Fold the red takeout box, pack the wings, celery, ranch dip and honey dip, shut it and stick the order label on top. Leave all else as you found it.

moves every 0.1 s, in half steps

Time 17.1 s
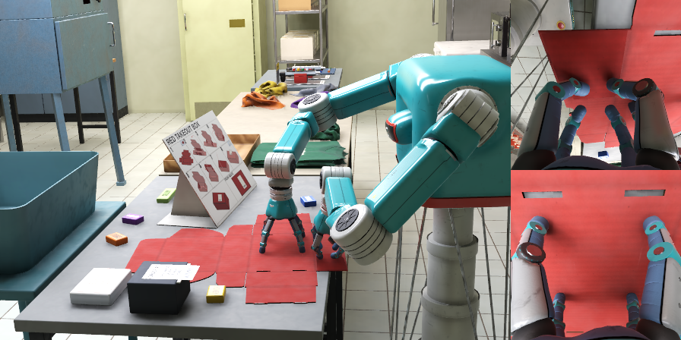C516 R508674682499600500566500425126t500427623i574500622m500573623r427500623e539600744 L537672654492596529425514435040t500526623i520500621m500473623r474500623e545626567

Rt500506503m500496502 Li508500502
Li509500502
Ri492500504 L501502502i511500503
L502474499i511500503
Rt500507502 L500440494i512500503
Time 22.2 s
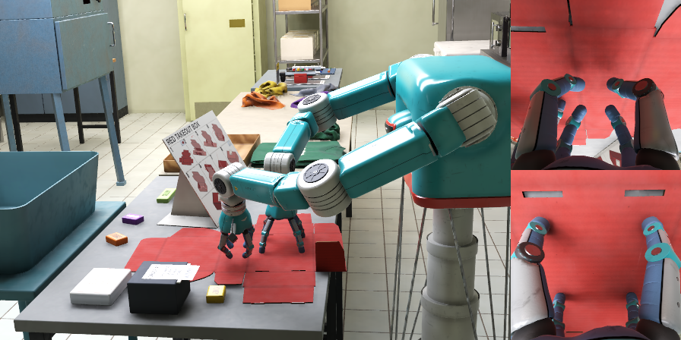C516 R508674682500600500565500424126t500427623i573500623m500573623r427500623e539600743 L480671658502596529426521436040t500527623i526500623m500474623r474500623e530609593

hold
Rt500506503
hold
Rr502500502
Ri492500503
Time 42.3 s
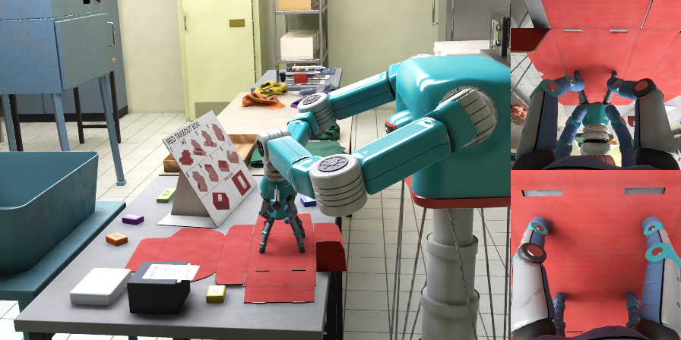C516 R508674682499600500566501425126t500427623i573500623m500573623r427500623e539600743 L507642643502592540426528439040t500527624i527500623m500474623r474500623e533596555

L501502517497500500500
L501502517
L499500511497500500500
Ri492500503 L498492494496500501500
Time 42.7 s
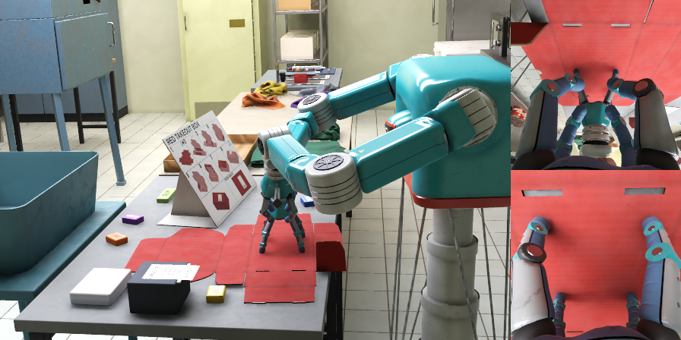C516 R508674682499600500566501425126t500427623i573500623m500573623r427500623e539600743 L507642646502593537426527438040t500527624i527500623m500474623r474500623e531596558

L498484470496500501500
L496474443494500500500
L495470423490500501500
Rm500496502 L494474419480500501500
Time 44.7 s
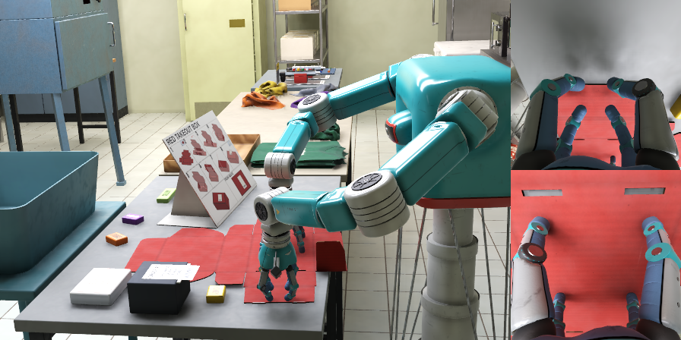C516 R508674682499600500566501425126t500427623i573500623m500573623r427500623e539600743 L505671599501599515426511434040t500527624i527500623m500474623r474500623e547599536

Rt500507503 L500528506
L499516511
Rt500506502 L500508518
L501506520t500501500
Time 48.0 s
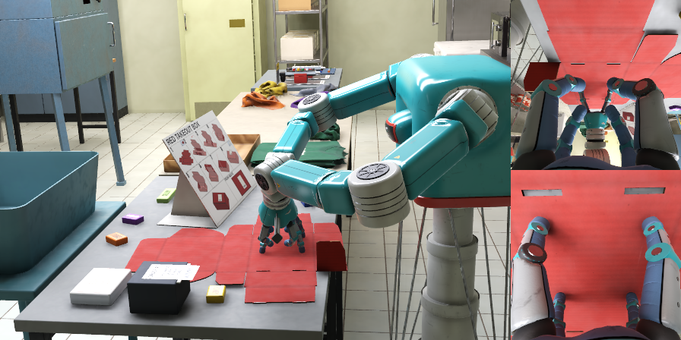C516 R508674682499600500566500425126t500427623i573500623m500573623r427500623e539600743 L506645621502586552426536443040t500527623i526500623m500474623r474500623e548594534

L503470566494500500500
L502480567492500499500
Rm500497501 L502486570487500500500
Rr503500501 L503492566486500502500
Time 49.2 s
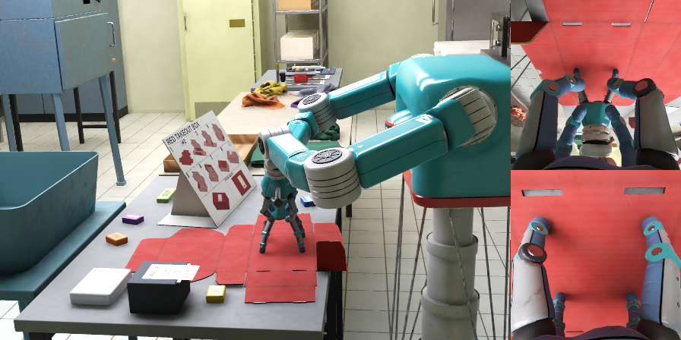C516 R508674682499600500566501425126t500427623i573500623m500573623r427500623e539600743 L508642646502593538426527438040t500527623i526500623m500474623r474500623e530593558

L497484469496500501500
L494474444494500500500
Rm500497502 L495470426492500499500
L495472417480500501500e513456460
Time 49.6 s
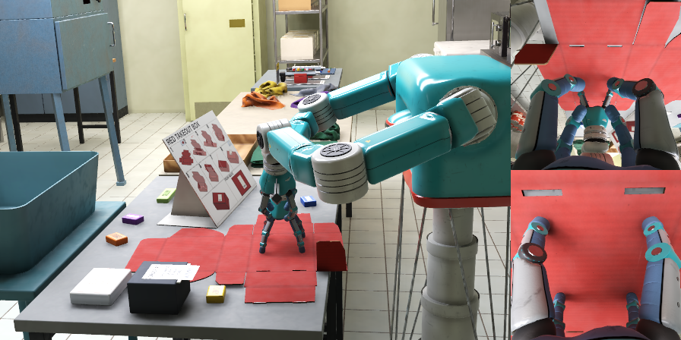C516 R508674682499600500566501425126t500427623i573500623m500573623r427500623e539600743 L507637633502595531426522436040t500527623i526500623m500474623r474500623e533589551

L496480424473500502500
L496488456482500500500
L500496484
hold
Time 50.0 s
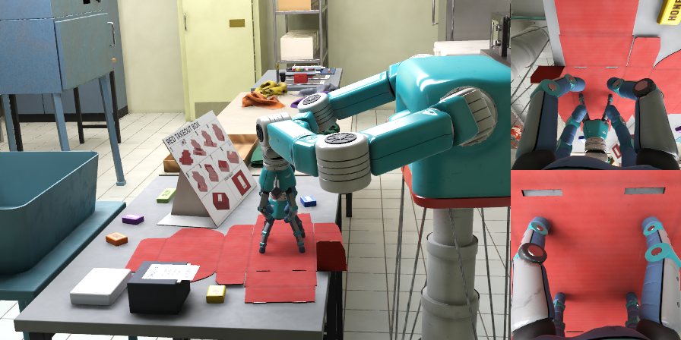C516 R508674682499600500566500425126t500427623i573500623m500573624r427500623e539600743 L506635624501598521426515434040t500527623i526500623m500474623r474500623e534583547

Rm500497501
L493504501
L463528497497500500500
L433554492
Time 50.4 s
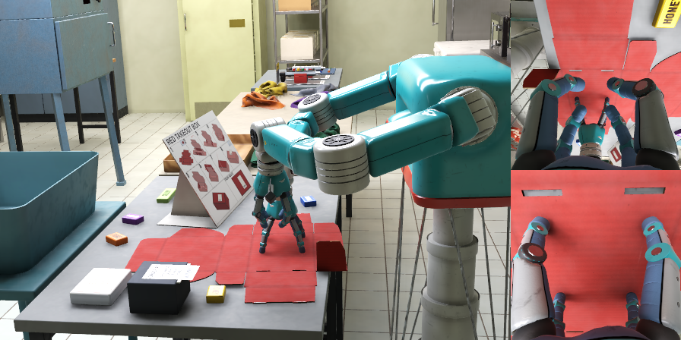C516 R508674682499600500566500425126t500427623i573500623m500573623r427500623e539600743 L501639624501598519426514434040t500527623i526500623m500474623r474500623e533584548

Rm500496501 L420564489497500500500
L420564489
L421566491498500501500
Rm500496501 L426568490498500501500
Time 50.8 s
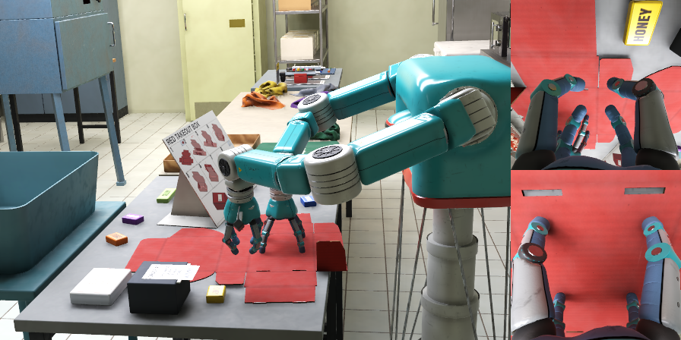C516 R508674682499600500566501425126t500427623i573500623m500573623r427500623e539600743 L484654622502598518426514434040t500527623i526500623m500474623r474500623e530591557

L444578493501500502500
L466588497504500502500
L484578500
Rr503500502 L494556502
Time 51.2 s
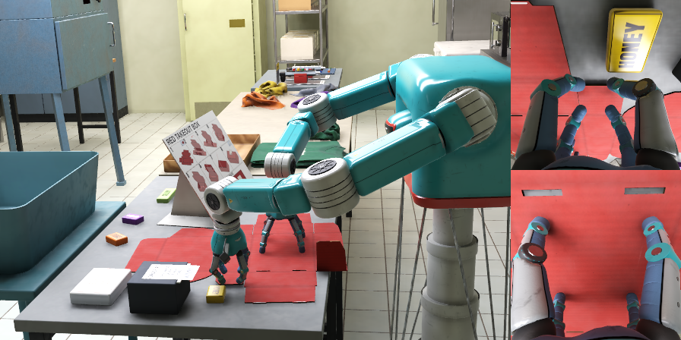C516 R508674682499600500566501425126t500427623i573500623m500573623r427500623e539600743 L477671621502598520426514435040t500527623i526500623m500474623r474500623e530600565

L499534508
L500520513
L500508516
L503506519502500499500
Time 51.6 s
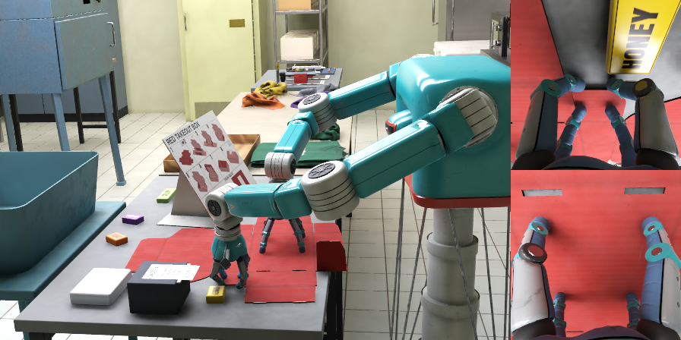C516 R508674682499600500566501425126t500427623i573500623m500573623r427500624e539600743 L477674623500598519426513434039t500526623i526500623m500474623r474500623e530603568

Rm500496502r503500501 L503506516
hold
Li500500501
hold
L503504510506500498500
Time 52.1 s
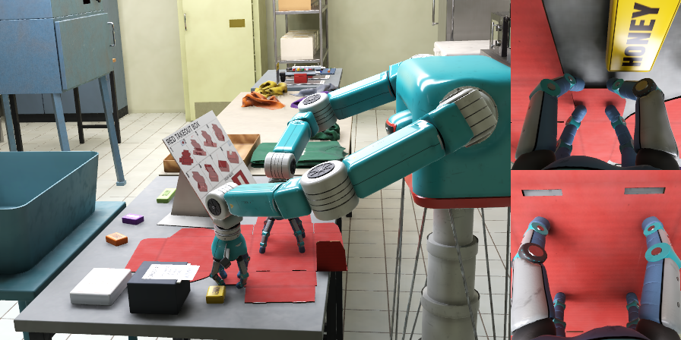C516 R508674682499600500566501425126t500427623i573500623m500573623r427500623e539600743 L477674624501598519426513434040t500526623i527500623m500474623r474500623e530603569

L503496510519500497500e505504485
Rm500497502 L503486510531502497500
L503476510540502497500
Rt500504502r503500501 L503466510541500499500i498500500
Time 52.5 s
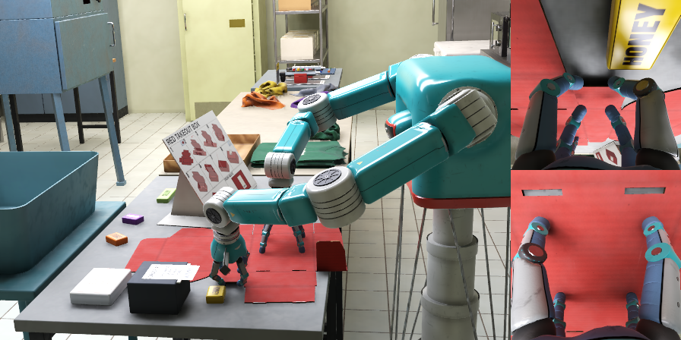C516 R508674682499600500566501425126t500427623i573500623m500573623r427500623e539600744 L477671624502592540426528439042t500529624i529500624m500474623r474500623e532604563

L502462512540500497500i497500500
L502460514537500497500t500498499
Ri491500502 L504462523524500498500t500497499i496500499
Rt500504501 L503464531
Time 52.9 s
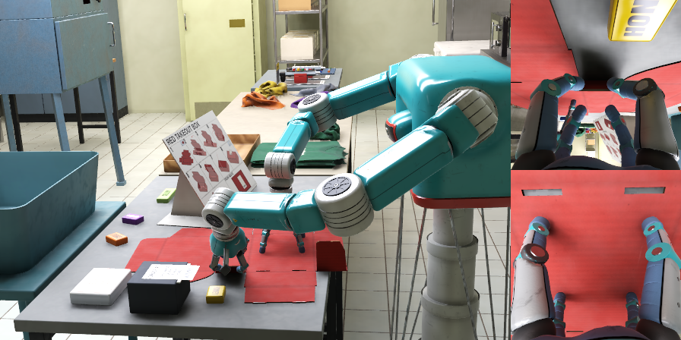C516 R508674682499600500566501425126t500427624i573500623m500573624r427500623e539600744 L477664626503582557427541445040t500527623i528500624m500474623r474500623e536607558

L503466540490502501500
Ri492500503 L502470546474500501500
Rm500497501 L502476551470500502500
L503484553469500500500
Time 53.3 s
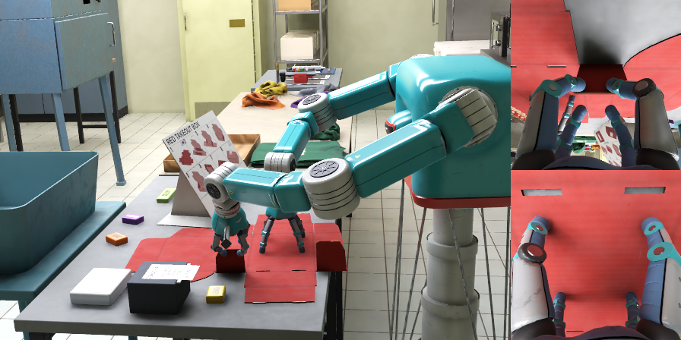C516 R508674682499600500566500425126t500427623i572500623m500573624r427500623e539600744 L478658637502591542426530440039t500526623i526500623m500474623r474500623e530601564

L503494556472500501500e471468567
L502504558477500501500t500501500
Ri493500503 L503516556487500500500
Rm500497500 L503528553
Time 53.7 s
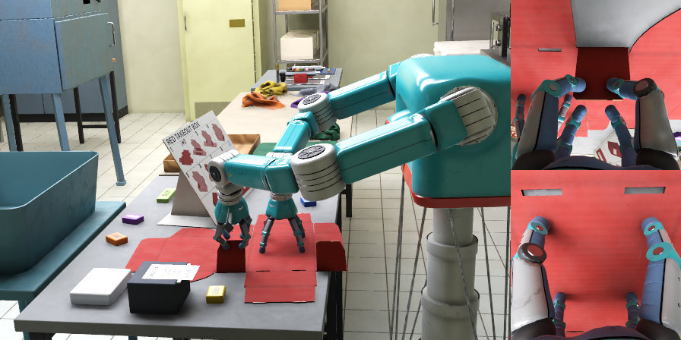C516 R508674682499600500566500425126t500427623i572500623m500573623r427500623e539600743 L479659647502596529426521436040t500527623i526500623m500474623r474500623e525596579

L500536550i501500500
L502542546
Rm500497501 L503548537
L502550527
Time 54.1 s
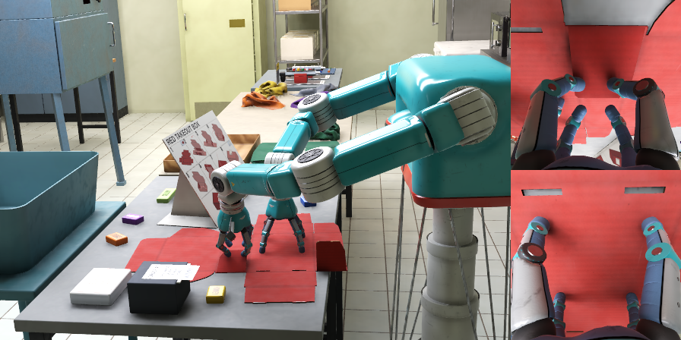C516 R508674681499600500566501425126t500427623i572500623m500572623r427500623e539600743 L479668657502596529426521436040t500527623i526500623m500474623r474500623e527601591

Ri493500503 L499532514
Rr502500501
Lt500501501
hold
Rm500498502 L500502503i501500501
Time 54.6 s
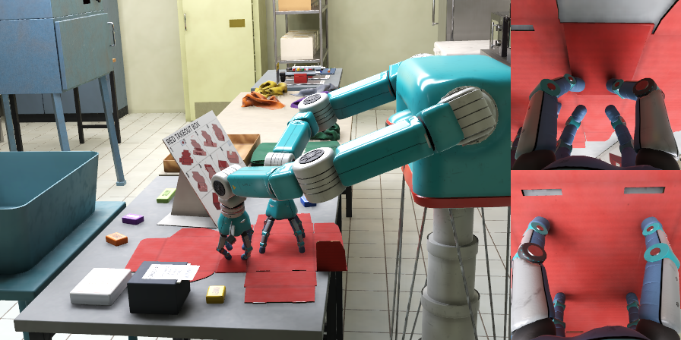C516 R508674681499600500566501425126t500427623i572500624m500572623r427500623e539600743 L479671659502596528426520436039t500526622i526500622m500474623r474500623e527602594

Ri494500502 L500476497t500502502
L499444493i501500502
L497422487i500500501
L500422482500500500500i499500500e486458462
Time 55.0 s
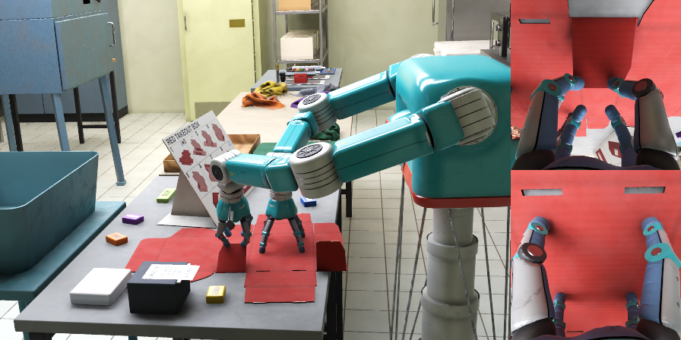C516 R508674681500600500566500425126t500427623i572500623m500573624r427500623e539600743 L479659657502596529426521436041t500528624i528500624m500474623r474500623e525598589

L507436462497500500500t500499499
L516452439494500500500
Rt500505502 L524474417492500499500
Ri494500502 L529492404490500501500
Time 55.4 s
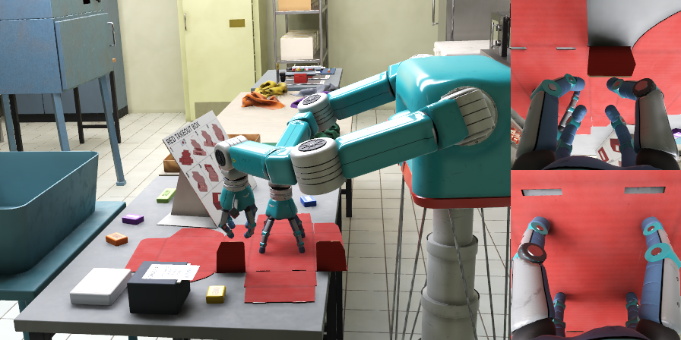C516 R508674681499600500566500425126t500427623i572500623m500573624r427500623e539600743 L482651645501597525426517435040t500527623i527500623m500474623r474500623e525592574

L531502400490500501500
L532506402489500499500
L537518408492500499500
Rm500497500r502500500 L541532412494502500500e537500426
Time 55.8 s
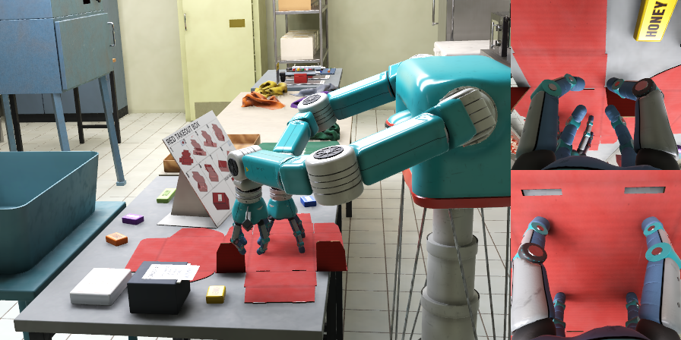C516 R508674681499600500566500425126t500427623i572500623m500573623r427500623e539600743 L491654621500598517426512434040t500527623i527500623m500474623r474500623e531591555

L546544419e541504431
L546552424499500498500
Ri494500502 L547556426497500500500
L545554430
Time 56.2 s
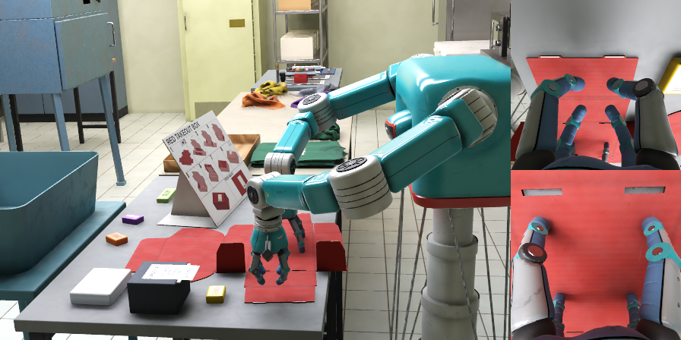C516 R508674681499600501566501425126t500427623i573500623m500573622r427500622e539600743 L502666604501599515426511434040t500527623i527500623m500474623r474500623e541593541

Rm500497502 L531552453
Rr503500502 L516548479
L504536499
L501524510
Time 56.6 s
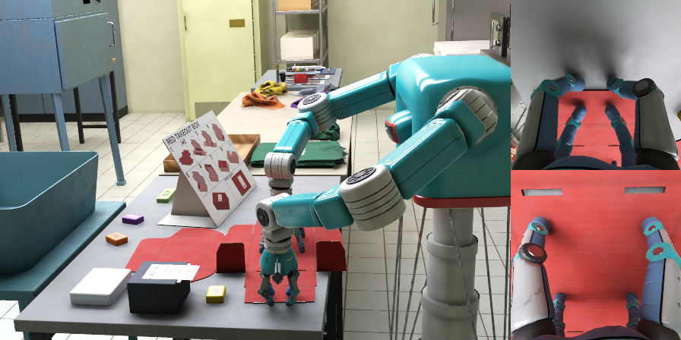C516 R508674681499600500566501425126t500427623i573500623m500573623r427500623e539600743 L505674599501599515426511434040t500527623i526500623m500474623r474500623e546597537

Ri495500503 L499514517
L501516520
L503516516i502500501
Lt500502501
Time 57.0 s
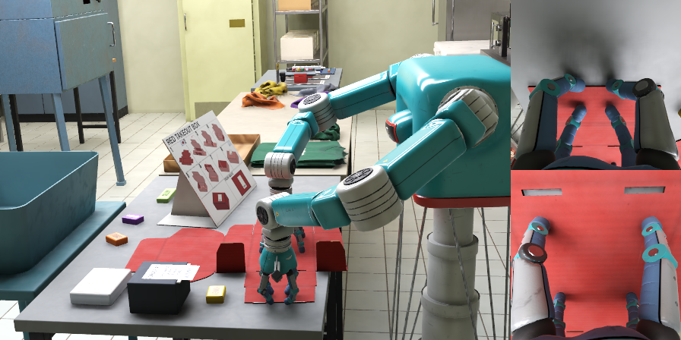C516 R508674681499600500566501424126t500427623i573500624m500573623r427500623e539600743 L505675601500599514426509434038t500525622i526500622m500474623r474500623e544598539

L503516510503500497500
Ri495500501 Lt500503502i502500502
L505516509506500498500
L505514509519500497500
L505512506533500496500t500504502i502500503
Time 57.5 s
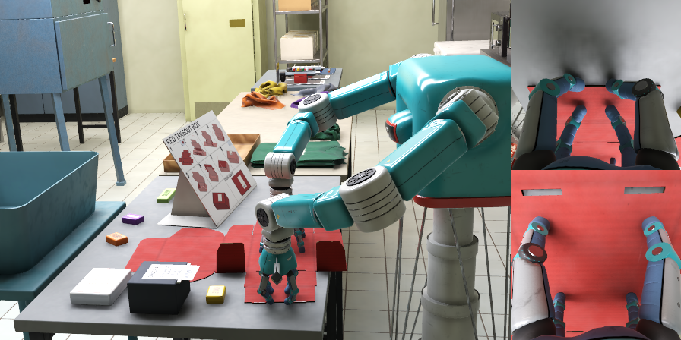C516 R508674681499600500566501424126t500427623i573500623m500573623r427500623e539600743 L505674601500598521426514434038t500525622i527500622m500473623r474500623e545598538

Rt500504502 L505512506540500495500
Rr502500501 L504512505541502496500t500505502
L505510503541502496500
L504508502536500496500
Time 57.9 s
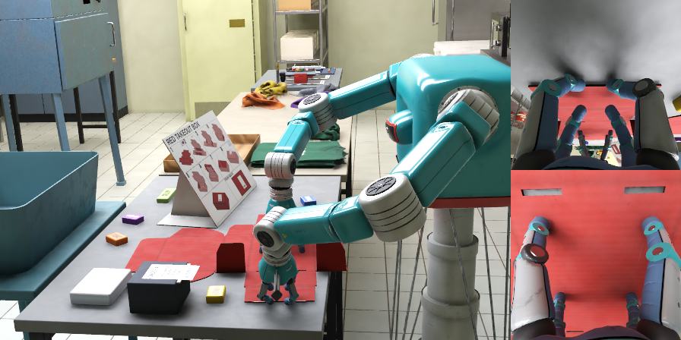C516 R508674681499600500566501424126t500427624i573500623m500573623r427500623e539600743 L505673600502588547426533441039t500526623i526500623m500473623r474500623e553600531

Rt500504501 L504502502529500497500t500505502
L504496502521500497500
L503490503519500497500
L500486503516500497500i502500501
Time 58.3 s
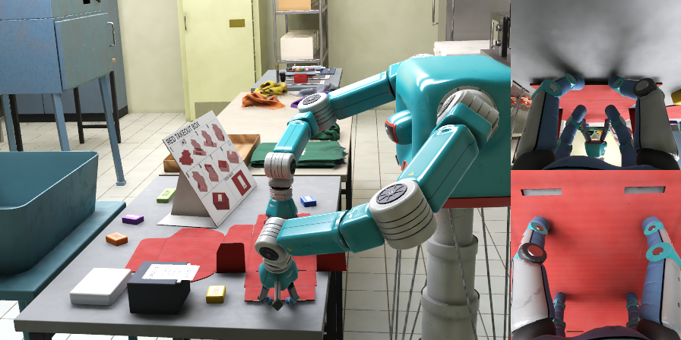C516 R508674681499600500566500424126t500427623i573500623m500573623r427500623e539600743 L505672600503581559426542447043t500530624i528500625m500473623r474500623e557602529

hold
Lt500498499i501500500
Lt500497499
Lt500497499i500500499
Ri494500502 L501494504504500499500t500497499
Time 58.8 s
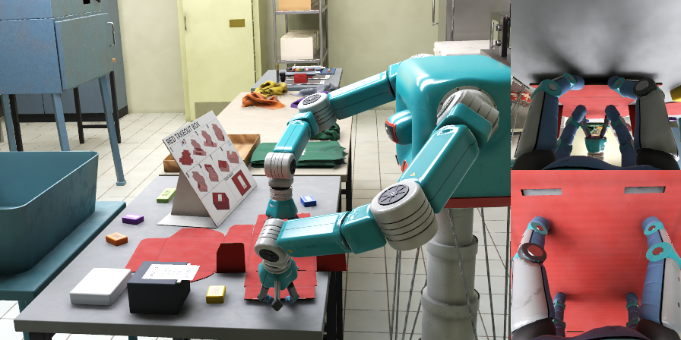C516 R508674681499600500566500424126t500427623i573500623m500573623r427500623e539600743 L505671600503579561426543448042t500528624i528500624m500473623r474500623e558602529

L502478509510500499500i499500499e503494495
L502462514516500500500e503490492
L503454521512500498500t500497499
Ri494500503 L502452527503500497500
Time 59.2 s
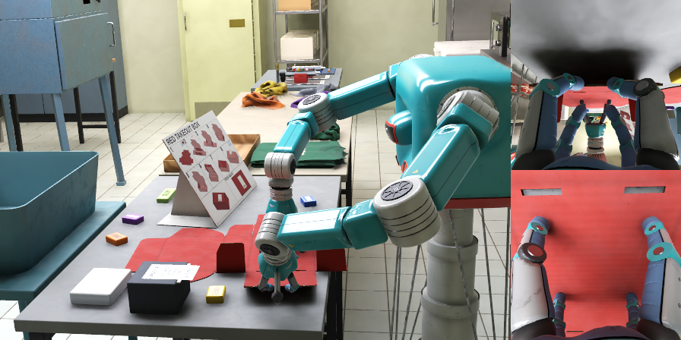C516 R508674681499600500566500424126t500427623i573500623m500573623r427500623e539600744 L505663602503575566427547450040t500527623i528500623m500473623r474500623e559600527

L502454533496500498500i498500500
L503456534492500499500
L503458537490500501500
L503458540490500501500i497500500
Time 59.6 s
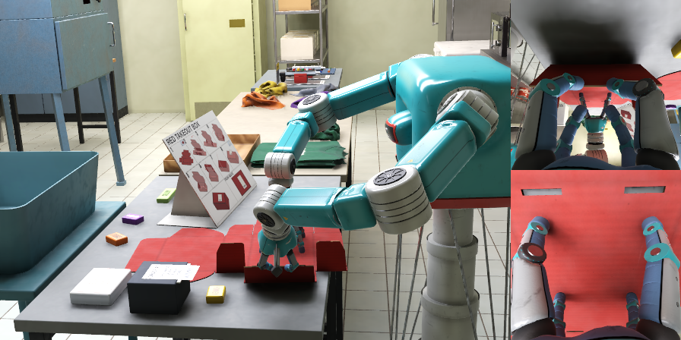C516 R508674681499600500566500424126t500427623i573500623m500573623r427500623e539600743 L505654608503580560426542447039t500526623i528500623m500473623r474500623e555595528

Rr502500500 L503456547489500499500
L503454556486500499500i497500499
Ri494500502 L504458563487500500500i497500499
L503462566490500501500t500500501
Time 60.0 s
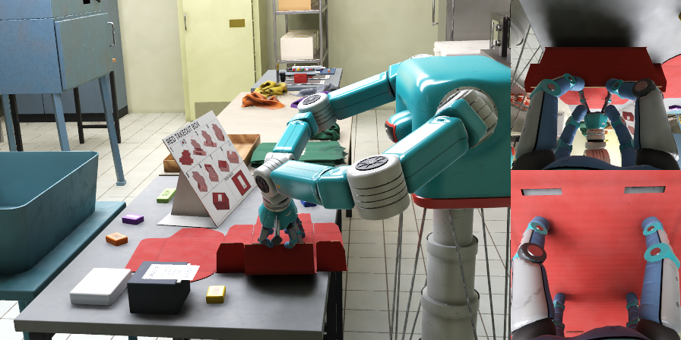C516 R508674681500600500566500424126t500427623i573500623m500573623r427500623e539600743 L506646620503585552426537443038t500525623i527500623m500473623r474500623e547590533

Rr502500501 L505470567492500499500t500501500
L503476568492500499500t500501500e455488549
L502484570490500501500t500501500i498500500
L502492567487500500500
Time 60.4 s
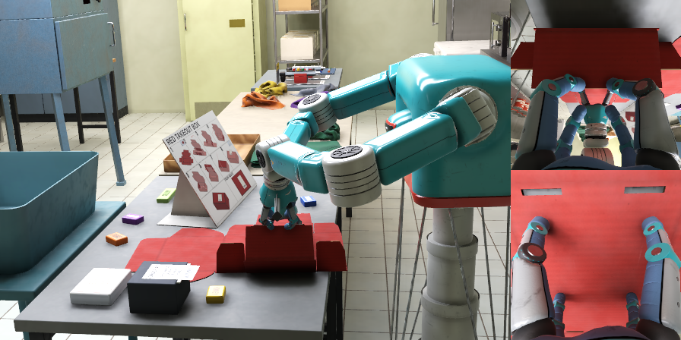C516 R508674681499600500566500424126t500427623i573500623m500573623r427500623e539600743 L507641635503589546426532441039t500526623i526500623m500473623r474500623e538588544

L503498556487500500500
Rt500505502r502500502 L501498541490500501500
L501500528
L500502521498500501500
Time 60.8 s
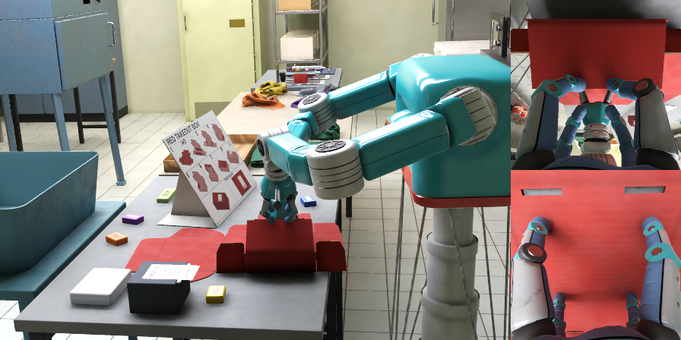C516 R508674681499600500566501424126t500427623i573500623m500573623r427500624e539600743 L507641643502592540426528439040t500526623i525500623m500473623r474500623e531588554

L500504516497500500500i500500501
L500504516497500500500i501500500
L500502518497500500500
L499500514i502500500
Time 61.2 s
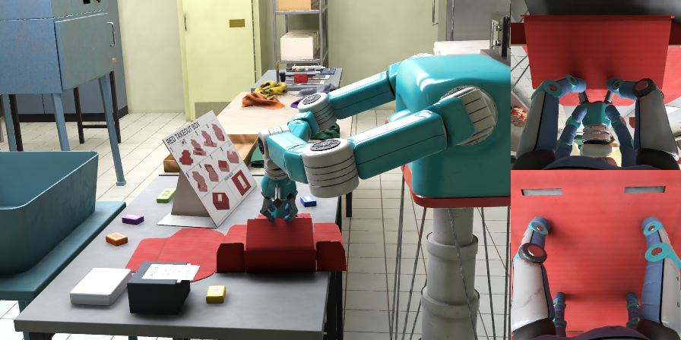C516 R508674681499600500566501424126t500427623i573500623m500573623r427500624e539600743 L508642646503593538426527438040t500526623i525500623m500473623r474500623e529588558

Rr503500500 L498492491497500500500
L497484463496500501500i502500501
L496476440493500501500
Ri494500502 L497472426490500501500
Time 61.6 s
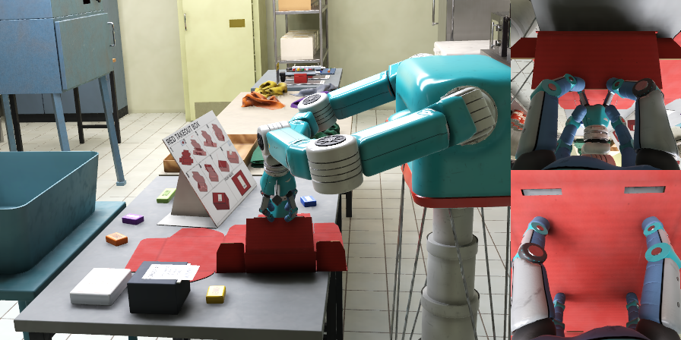C516 R508674681499600500566501424126t500427623i573500623m500573623r427500623e539600743 L507638637502594534426524437040t500526623i527500623m500473623r474500623e531585553

L496474422483500501500
L494480429474500501500
L495490457482500500500
L498496486493500501500i499500500
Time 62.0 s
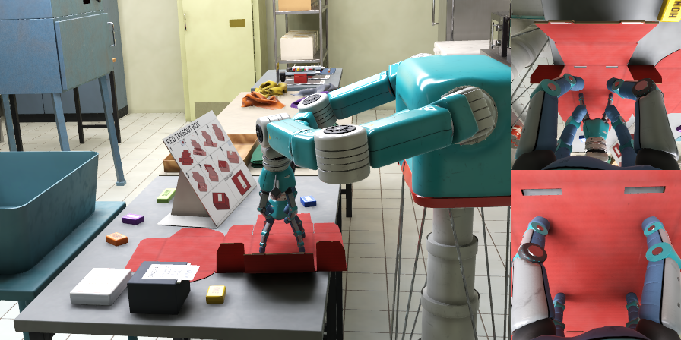C516 R508674681499600500566501424126t500427623i573500623m500573623r427500623e539600743 L506635624501598521426515435040t500526623i528500624m500473623r474500623e534579547

hold
hold
R506494500t500507501i492500501m500494500r507500501 L499502514497500500500t500504500i504500500m500496500r496500500
R505474503t500513500i487500500m500487500r514500500 L499504527494500500500t500513500i512500500m500487500r487500500
